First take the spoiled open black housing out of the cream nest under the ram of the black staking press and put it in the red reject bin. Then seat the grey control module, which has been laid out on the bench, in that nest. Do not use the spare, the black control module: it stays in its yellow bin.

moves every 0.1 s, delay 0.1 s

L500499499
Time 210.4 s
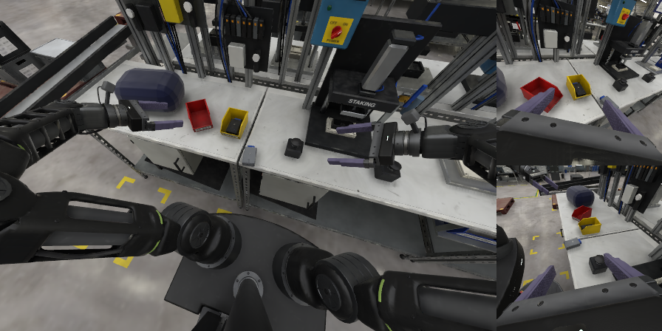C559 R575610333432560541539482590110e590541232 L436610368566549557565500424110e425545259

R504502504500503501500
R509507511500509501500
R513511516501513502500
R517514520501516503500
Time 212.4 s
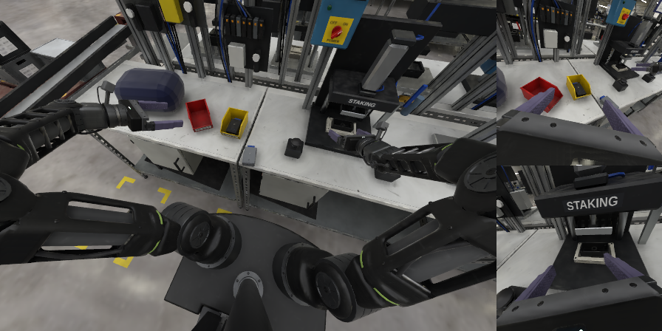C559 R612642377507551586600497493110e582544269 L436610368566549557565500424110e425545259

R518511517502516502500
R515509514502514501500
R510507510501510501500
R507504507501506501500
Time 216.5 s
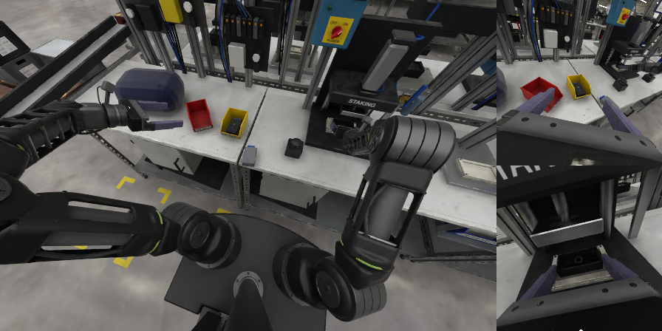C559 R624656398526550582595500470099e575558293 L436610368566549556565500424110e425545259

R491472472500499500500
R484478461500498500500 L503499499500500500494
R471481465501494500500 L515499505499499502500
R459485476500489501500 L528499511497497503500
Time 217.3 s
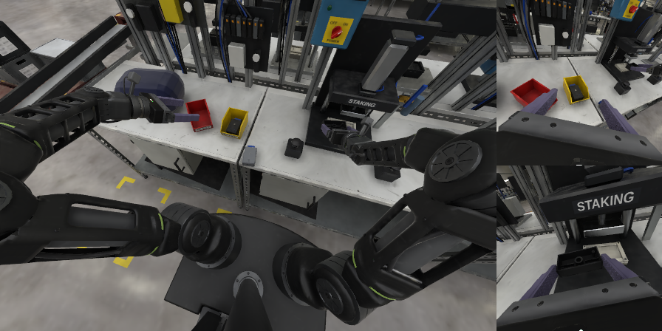C559 R597640382504550587600500496099e577542269 L455609376560558555568499427094e429543260

R446493504500481500500 L547498517496496505494
R447493507500481501500 L547498516496496504500
R449493509500481501500 L547497517495496504494
R450493511500482500500 L547497517495496505500
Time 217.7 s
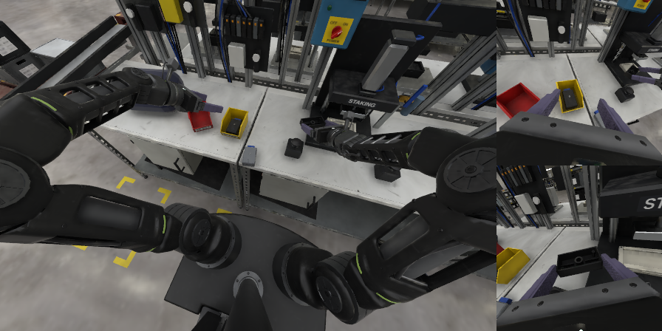C559 R573637385479550584597500524099e579543269 L476609384552566554573499431082e434540268

R451493514500482500500 L547497517496496505494
R452493517500481500500 L546498517496496504500
R453493519500481500500e488510525 L547499517495496504497
R454493520500482500500e484512527 L546501517495496504500
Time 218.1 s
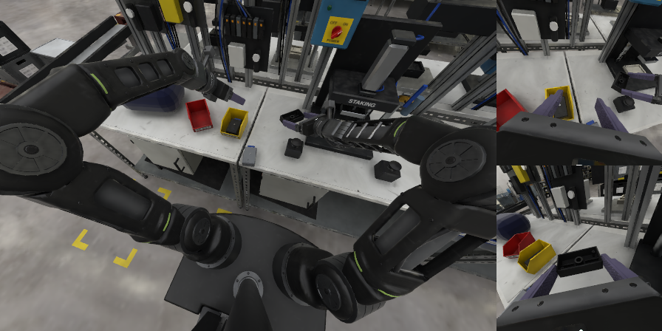C559 R551634392456551574586500551099e575546278 L497608393543574551577500436071e441539282

R454492521501482500500e484515529 L542509518497496503500
R458493521501483501500e484519529 L536518519498497502500
R464494518500485501500e486519526 L525522518499499501500
R470494514500488500500 L516523514500500501500
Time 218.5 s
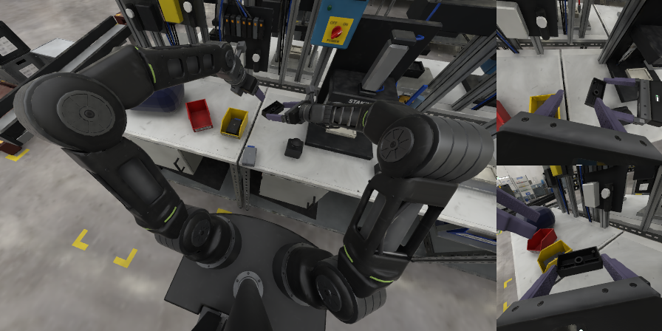C559 R531632401438550560569500572099e568554290 L514614402538579549579500439071e448542298

R479495510501492500500 L509518509
R487497506501495500500 L505512505500499500500
R494497502 L502506502
R498498499
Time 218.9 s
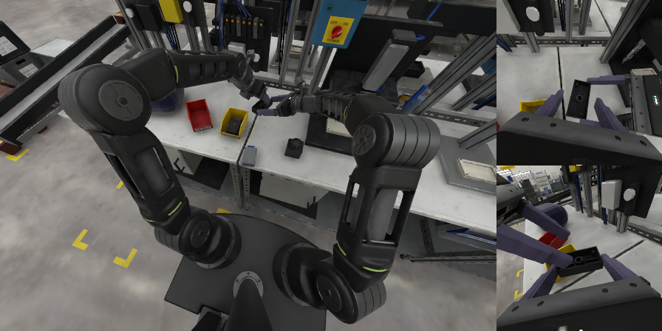C559 R523630406432551552561500580099e566558294 L518622406537579549580500440071e452543303

hold
hold
hold
R501500499500499500500
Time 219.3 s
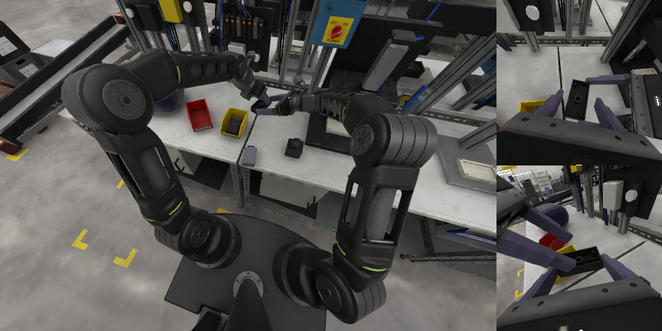C559 R523630406432550553561500579099e565557294 L518622406537579549580500440071e451543303

hold
R500499499 L500498497
hold
hold
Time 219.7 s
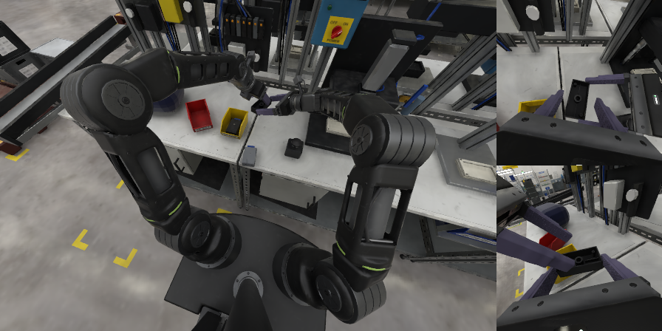C559 R523630406431551552560500580099e565558294 L518622406537579549580500440071e451543302

hold
L504508504
L508517509
L509518510e513506514
